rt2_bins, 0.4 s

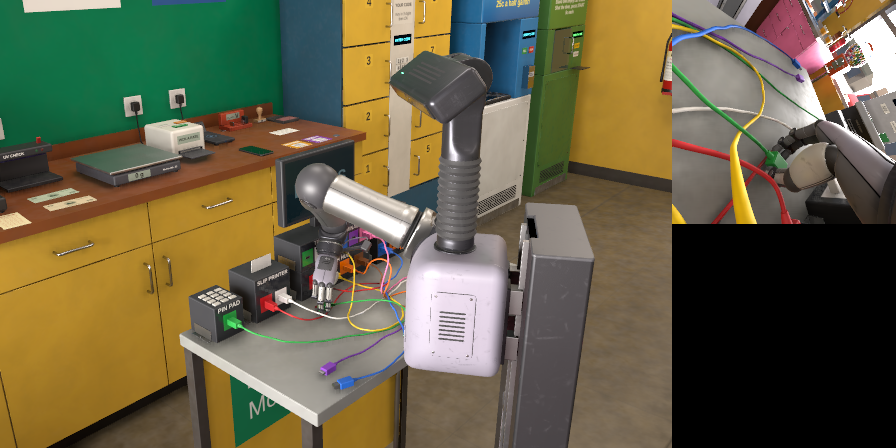R 355 -347 866, 9 -1 -100, -1 100 -1, 18, tips 13 24 105, 20 54 106, 5 55 105, -8 34 55. Base. Camera 21 1026 1617, 20 -91 -36, -98 -22 -1

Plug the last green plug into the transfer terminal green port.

0 128 128 128 128 128 128 253 128 134 127 127 124 128 128 125 128 128 128 128 128 128 128
